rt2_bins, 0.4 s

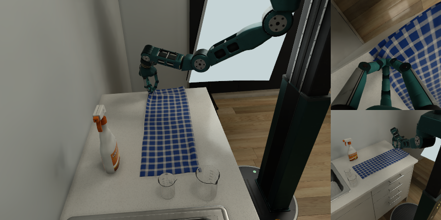R 597 -258 39, -14 0 -99, -50 86 7, 0, tips 0 -6 153, 5 3 153, -11 7 152. Camera 548 929 688, -1 -83 -56, -100 5 -5

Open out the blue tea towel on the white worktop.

0 122 127 139 128 128 128 199 128 128 128 128 128 128 128 128 128
